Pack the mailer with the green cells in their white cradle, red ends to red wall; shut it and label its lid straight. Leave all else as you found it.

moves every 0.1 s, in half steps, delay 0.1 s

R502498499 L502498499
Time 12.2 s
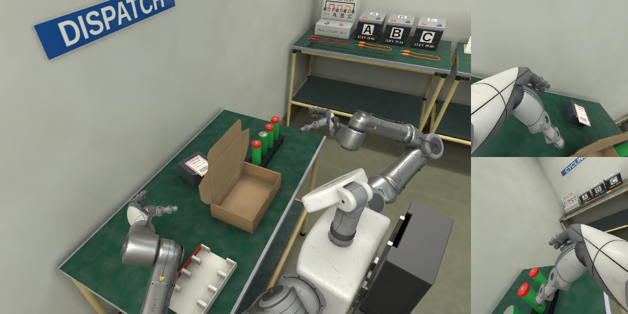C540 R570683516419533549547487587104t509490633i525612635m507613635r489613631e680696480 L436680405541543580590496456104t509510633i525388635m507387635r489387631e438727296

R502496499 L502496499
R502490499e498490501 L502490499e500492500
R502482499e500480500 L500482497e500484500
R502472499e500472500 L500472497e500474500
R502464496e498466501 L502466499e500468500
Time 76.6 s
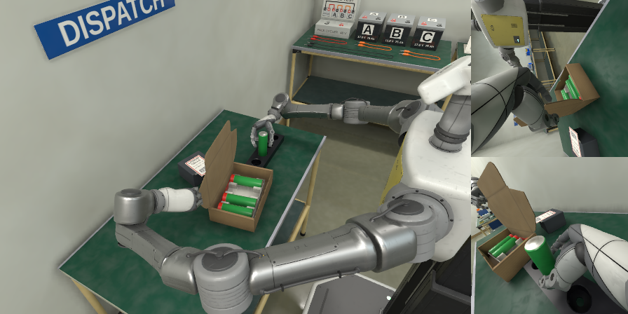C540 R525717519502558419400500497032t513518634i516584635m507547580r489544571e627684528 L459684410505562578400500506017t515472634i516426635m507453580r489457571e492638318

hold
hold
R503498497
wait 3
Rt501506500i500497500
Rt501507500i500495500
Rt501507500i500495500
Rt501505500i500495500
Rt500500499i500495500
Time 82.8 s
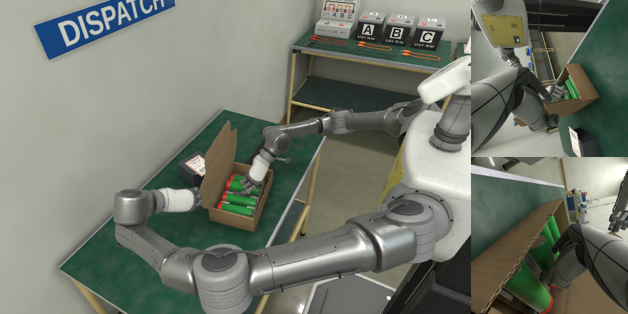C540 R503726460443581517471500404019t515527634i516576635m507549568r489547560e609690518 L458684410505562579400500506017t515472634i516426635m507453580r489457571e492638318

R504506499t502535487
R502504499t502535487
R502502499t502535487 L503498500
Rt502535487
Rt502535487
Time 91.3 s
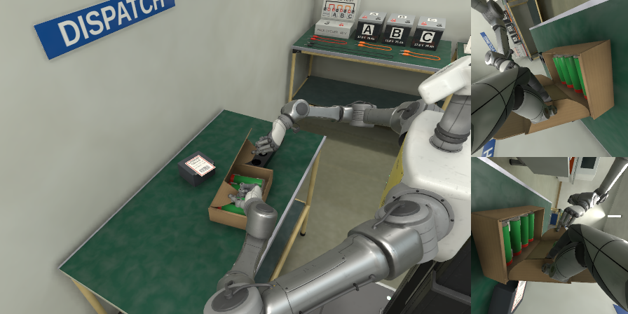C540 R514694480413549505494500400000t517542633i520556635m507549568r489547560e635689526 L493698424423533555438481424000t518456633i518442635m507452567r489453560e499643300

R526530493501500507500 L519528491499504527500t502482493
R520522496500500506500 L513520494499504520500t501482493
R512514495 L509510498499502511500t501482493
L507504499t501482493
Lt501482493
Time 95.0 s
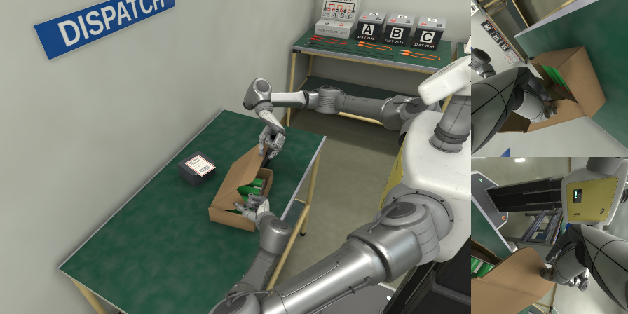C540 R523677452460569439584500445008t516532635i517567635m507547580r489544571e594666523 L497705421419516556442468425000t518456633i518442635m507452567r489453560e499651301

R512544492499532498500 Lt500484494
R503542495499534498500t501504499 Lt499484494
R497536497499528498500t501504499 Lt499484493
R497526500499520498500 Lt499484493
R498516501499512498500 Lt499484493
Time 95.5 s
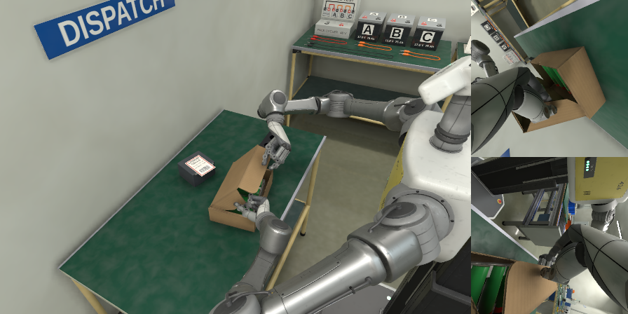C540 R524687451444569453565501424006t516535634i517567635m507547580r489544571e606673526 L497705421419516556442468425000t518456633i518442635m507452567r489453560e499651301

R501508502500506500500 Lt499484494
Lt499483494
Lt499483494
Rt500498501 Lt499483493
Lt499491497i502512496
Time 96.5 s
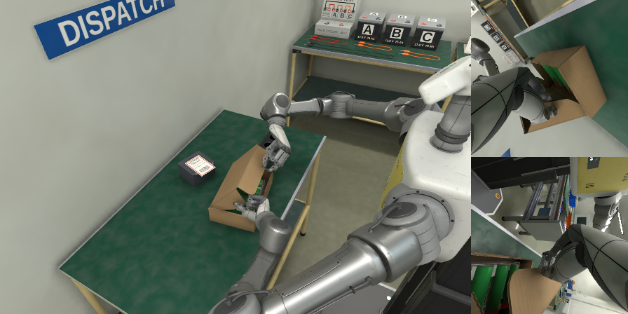C540 R524689451442568456560501420004t516537634i517567635m507547580r489544571e608675527 L497704422419516556442468425000t517458634i517440636m507451567r489453560e499651301

Rt499495501 Lt499505500i499495500m500500501
Lt499509500i499491499m500500502r500502505
Lt498509500i499493500m500501508
Rt499495501 Lm500501505r500501506
Rt499494501 Lt500501500m500501507r500501506
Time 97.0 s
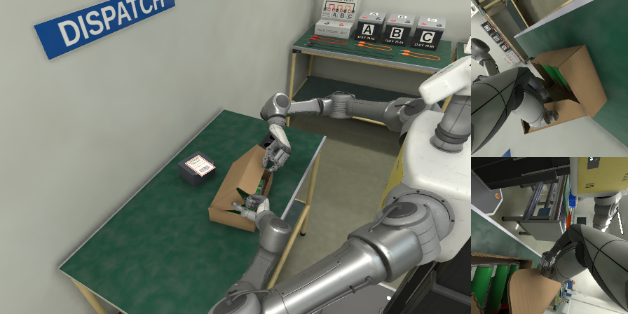C540 R524689451442568456560501420004t516536634i517567635m507547580r489544571e608675527 L497704422419516556442468425009t516468634i517432635m507452573r489455565e499651301

Lt500498501m499500506r500501505
L506498498
R498500501t499494501 L515500493r500501502
Rt499494501 L522498483500500497500t500499500m500500503
Rt499493501 L529494470496502493500m500500501e509482477
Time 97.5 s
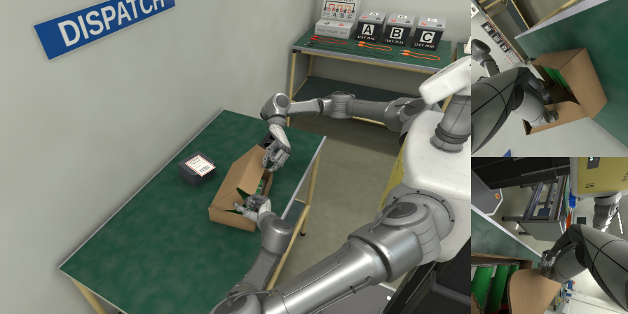C540 R524689451442569456560500420004t516536634i517567635m507547580r489544571e608675527 L499704421419516556442468425008t516467635i517432636m506453579r489457571e499651301

L515488456494506484500e519458455
L485478446492512475500e535438427
R497502500500502500500t499493501 L461470446489514469500e544438422
R496504501 L453466451490514467500e546460431
R497504503500502500500 L450466461490512467500e541488446
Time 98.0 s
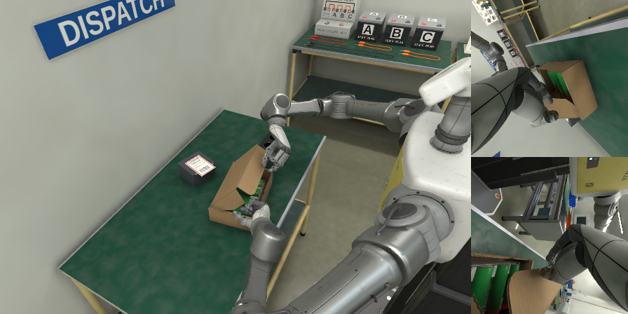C540 R524690451441568457560500420006t516534634i517567635m507547580r489544571e608675527 L497700408429536561430476433008t516466635i517432636m507453580r489457572e507640286

R497506503500504500500 L447466466488512465500
R497506503 L448462476489514459500
R497506503499504498500 L447458488489516454500
R497506503499504498500t499495501 L450458509490520448500
R497508503500504500500 L459460535488524444500
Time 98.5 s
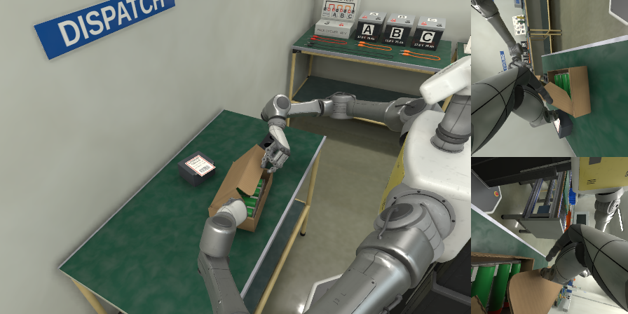C540 R523691451441569458558500418007t516533634i517567635m507547580r489544571e609675527 L484692402458565564416500445008t516466635i517432636m507453580r489457572e512637279

R497508503500504500500 L477466565488524447500
R498506504t499496501 L499478591489526454500
R498504504498504501500 L518488606491524463500
R500506503 L529494610494522471500
R498506501500504500500t499496501 L538502599496516480500
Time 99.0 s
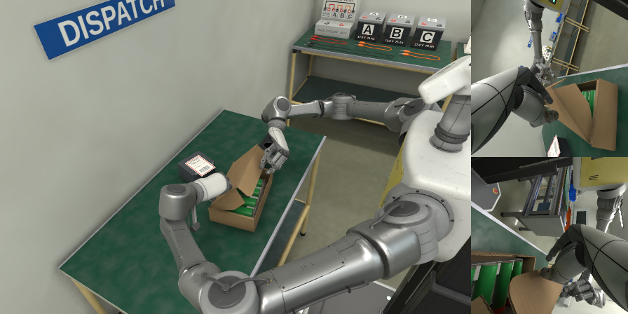C540 R522692451439568460555500416006t516534634i517567635m507547580r489544571e610676526 L484686422506579561413534464008t516466635i517432636m507453580r489457572e496642306

R498506501499504498500 L544510581498510489500
R500510500499506498500 L543516556500506497500
R502518496500510500500 L538518528501502504500
R503528495500512500500 L533518508504500510500
R505536493500514500500t500497501 L529518494506498513500
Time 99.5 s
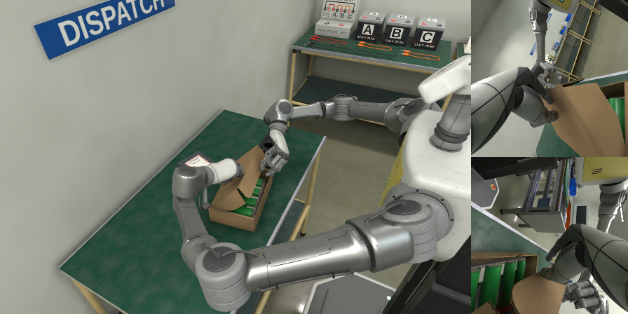C540 R523696451437568463549499413007t516534634i517567635m507547580r489544571e612678527 L494690439515579559413539470007t516466635i517434635m507453580r489457572e491648325

R505538493500514500500 L528522489506500513500
R506540495500514500500 L528526489505500515500
R505540496500514500500 L526526491506500516500i500497501
R505538496500512500500 L525526492506500516500
R505532496500508500500 L522526492505502515500i499496501
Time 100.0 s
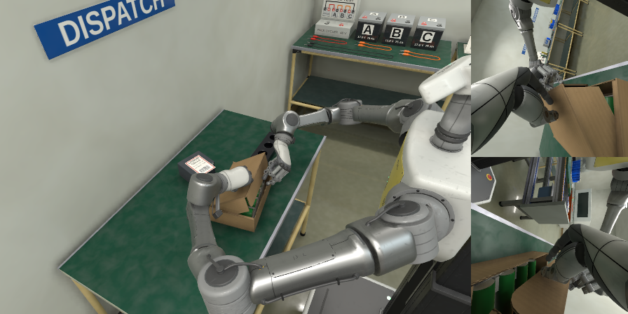C540 R524706450433569472538499407004t516536634i517567635m507547580r489544571e618683526 L501696437503577564408528472006t516466635i517434635m507453580r489457572e493650319

R505526496501506502500 L520526493505502515500i499496500
R506522498 L518526493503500513500
R509520498500502500500t499494501 L518526493503500513500
R514506501 L518530493505500515500i499496501
R522486507t499493501 L518538493507500518500
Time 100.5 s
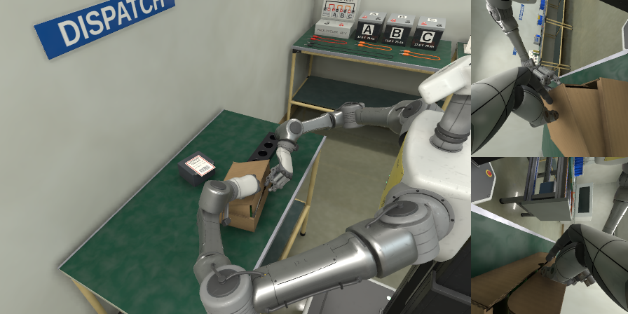C540 R526713450432569475534499406004t516536634i517567635m507547580r489544571e623686525 L505703435493574567405516473007t516466635i517433635m506453580r489457572e494652315

R523468520504500502500 L519544494507502520500
R520458533510498502500 L517548496506502522500e505518496
R494456539517496504500t500499500 L513542497506500519500e505516496
R452460542528494505500t501504499 L507532496506500516500e505516496
R415464536535494504500 L502516496504500510500
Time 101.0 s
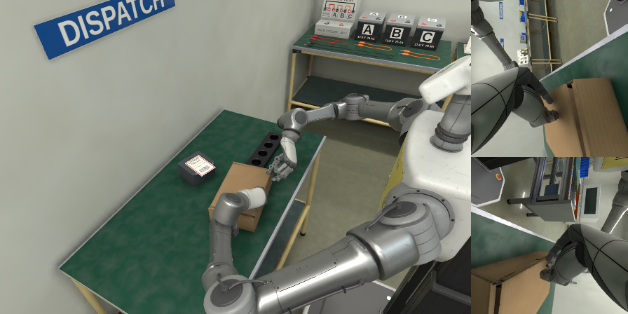C540 R528705458430569480535509407010t515530635i517567635m507547580r489544571e626679530 L508714434481567572404501474008t516466635i516432636m506453580r489457572e496657312

R399470527538494504500 L495498497501502504500
R394478518538494504500 L481478493498504501500
R393488513541494504500t500501500 L464458489497508500500i500501500
R393498511545494503500 L444452485499510498500i500502500
R393510505547494502500 L429458479499512498500
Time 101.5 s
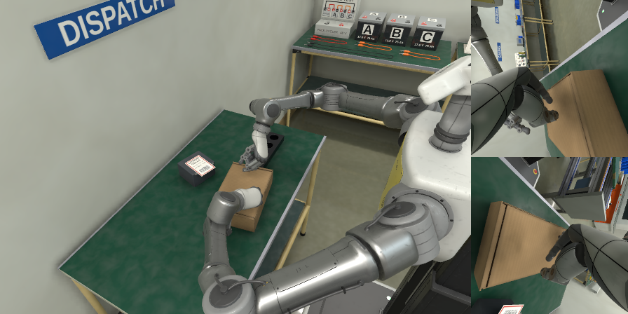C540 R500700465428570501540542419006t516534634i517567635m507547580r489544571e598663526 L502710433482566573403498478008t516466635i516431636m506453580r489457572e496655311

R399526503550492499500 L419468477497512497500
R412544505551492495500 L419478477497512497500
R433546508544494496500 L433486484499512498500
R458536510533496498500 L454494490497510500500
R482522510520498499500 L478500496
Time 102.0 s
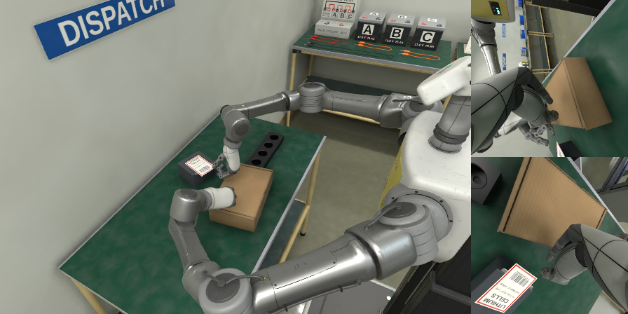C540 R475709468429566525547570446006t516534634i517567635m507547580r489544571e572653509 L482704427492567574401500489008t516466635i516432636m507453580r489457572e495652313

hold
R504500502 L503498500500500500500
L503498500
hold
hold
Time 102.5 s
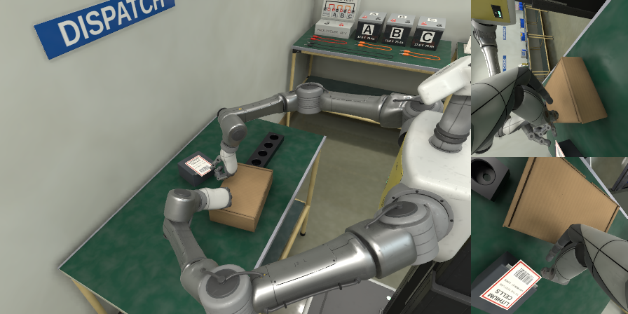C540 R474710469430565528548573451006t516534634i517567635m507547580r489544571e568652505 L480704426494568573400500491008t516466635i516432636m507453580r489457572e494652315

R503500500
R504500502
hold
hold
hold
R495502507t500498500i500502500
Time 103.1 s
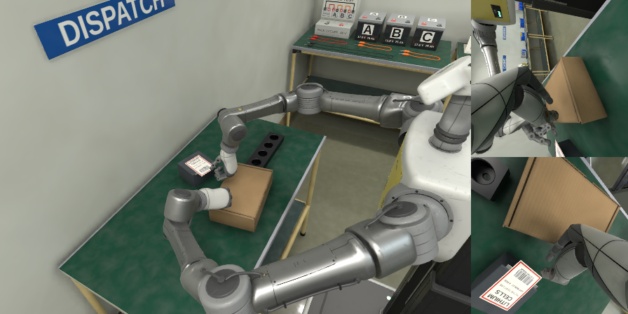C540 R474711469430565528548573451006t516534634i517567635m507547580r489544571e568652505 L480704427494568573400500491008t516466635i516432636m507453580r489457572e494652315

R491508513 L503498500
R484514522502502499500
R478516527
R474514528501500502500
R478512527
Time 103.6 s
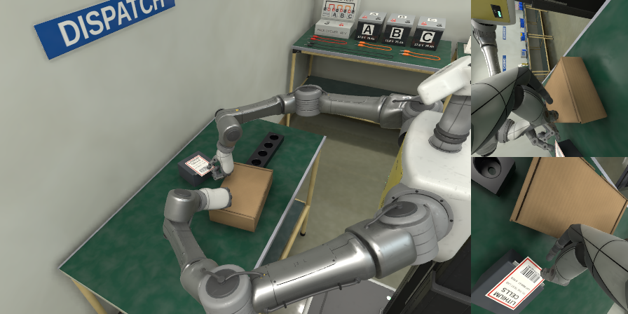C540 R470714474430566529548573451009t516532634i517568635m507547580r489544571e567653503 L480704427493568573400500491008t516466635i516432636m507453580r489457572e494652315

R486508520
R492504512
hold
hold
R504498502
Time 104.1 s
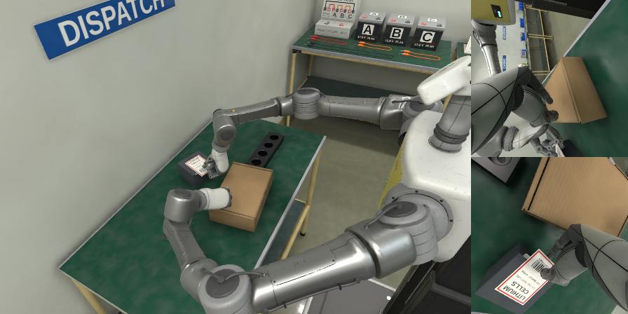C540 R465716478430565529548573451009t516532634i517568635m507547580r489544571e565654501 L480704426494568573400500491008t516466635i516432636m507453580r489457572e494652315

hold
hold
R503498500
hold
R503496500
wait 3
Rt501504500i500498500
Rt501505500i500496500
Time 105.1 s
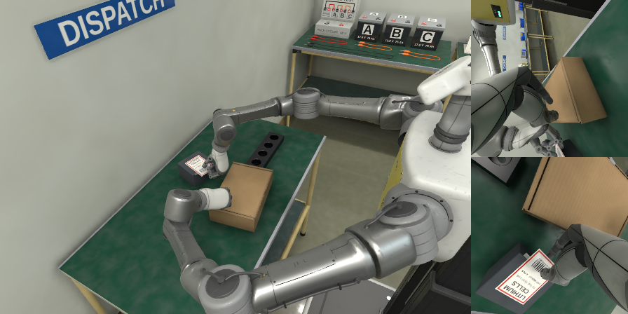C540 R465716478430565529547573451009t516532634i517568635m507547580r489544571e565654501 L480704426494568573400500491008t516466635i516432636m507453580r489457572e494652315

Rt501505500
Rt501504500i500496500
Rt500504500i500496500
Rt500504500i500496500
Rt501504500i501496500
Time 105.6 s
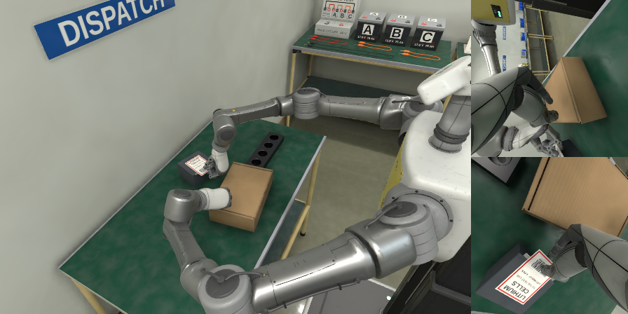C540 R465716478430565529547573451000t517540634i517562635m507547580r489544571e565654501 L480704426494568573400500491008t516466635i516432636m507453580r489457572e494652315

Rt501504500i501496500
Rt500501500i500495500
Rt500499500i500494500
Rt501505498i501495498
Rt501510497i502492496m500500497r500500497
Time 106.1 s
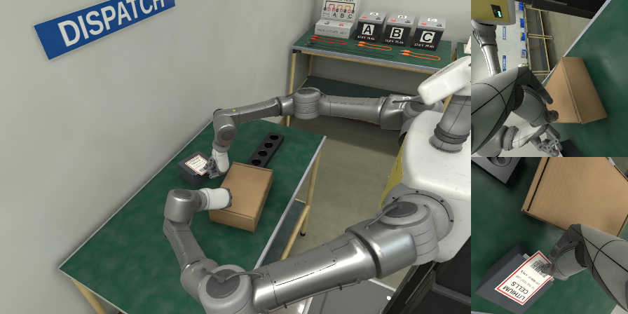C540 R466716478430565529547573451000t517540635i517559637m507547580r489544571e565654501 L480704426493568573400500491008t516466635i516432636m507453580r489457572e494652315

Rt502515495i502491495
Rt501514496m500500496r500500497
Rt501511497m500500497r500500497
Rt501510497m500500497r500500497
R504494502t501510496i501491497m500500497r500500497
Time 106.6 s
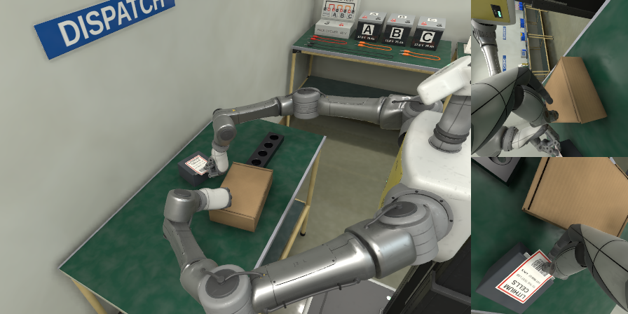C540 R465716478430565529547574451000t517544634i518557635m507547575r489544567e565654501 L480704427494568573400500491008t516466635i516432636m507453580r489457572e494652315

R501486504t501510496m500500497r500501497
R497470508
R492450512t500510497m500500497r500501497
R489436515t500509497m500500497r500501497
R487430519t500509497m500500497
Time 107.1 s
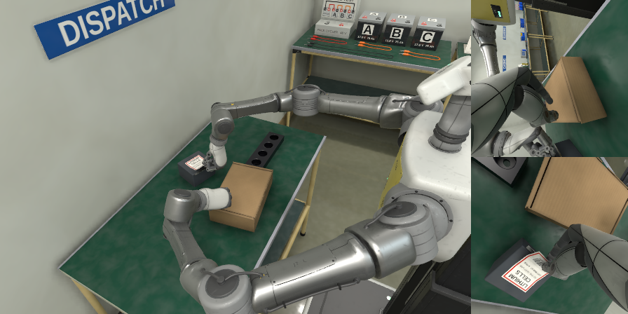C540 R463708480430565529547573451000t518545634i518556635m507547571r489545562e565651501 L480704427494568573400500491008t516466635i516432636m507453580r489457572e494652315

R493426514500498500500t500509497m500501498r500501499
R504420505500492500500t500509497r500501499
R528428486500486500500t500509497m500501499
R562446462499480498500t500509497
R586464444499476498500t500509496
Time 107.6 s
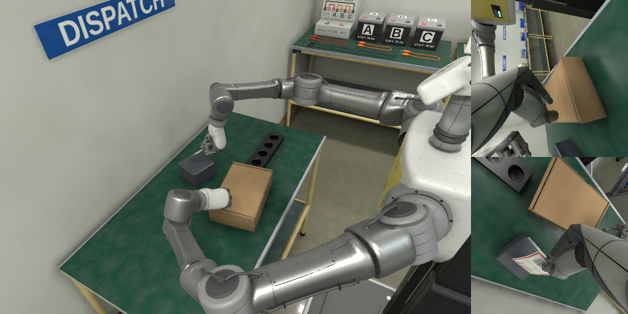C540 R465689480428565524551573455000t518544634i518556635m507548568r489546560e565641503 L480704426494568573400501491008t516466635i516432636m507453580r489457572e494652315

R595478436499476498500t500509496e538510541
R598490433499474498500t500509497e536516535
R598500433499474498500t500510497e532512531
R595510436499476498500t500510497
R591520440500476500500t500510497
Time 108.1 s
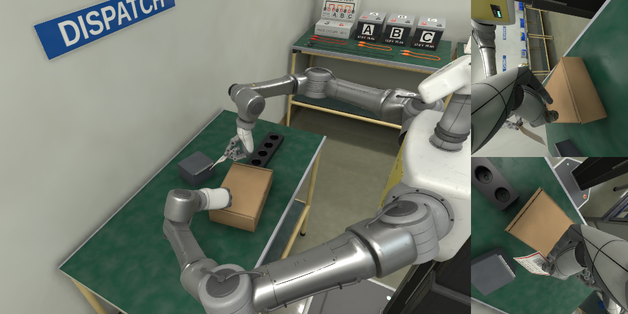C540 R491686462424565506560573468000t518544634i518556635m507548568r489546560e576641515 L480704426494568573400500491008t516466635i516432636m507453580r489457572e494652315

R574524454500478500500t500509497
R549530471499482498500t500509497
R525522486499488498500t500509496
R510512494t500509496
Rt500509497
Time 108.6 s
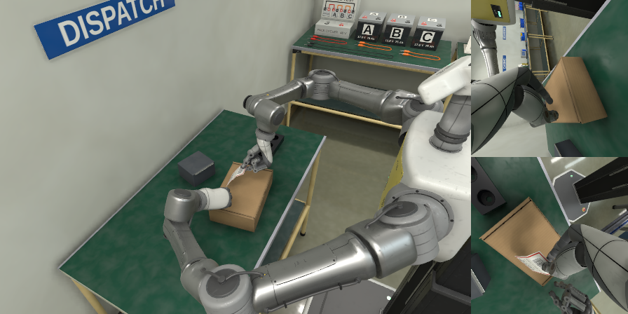C540 R504691453424565495564573478000t518545634i518557635m507548568r489546560e581645519 L480704427494568573400500491008t516466635i516432636m507453580r489457572e494652315

Rt500510497
Rt500510497
R503500500t500510497 L504498505t500502500i500499500
R501506502t500509496 L506500513t499506499i500495499
R501516502t500509496 L511502525498498501500
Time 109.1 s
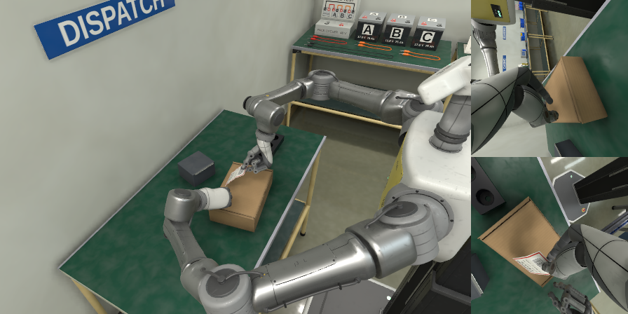C540 R504692452424565495564573478000t518545634i518557635m507548568r489546560e581645519 L480704427494568573400500491009t516467635i516432636m507453580r489457572e494652315

R500526500t500509496 L514502538
R506532498500502500500t500510497 L518502548501498502500t500502500
R513534497t500510497 L520504554
R520534493t500510497 L520506554500496500500
R526536491t500510497 L520508554
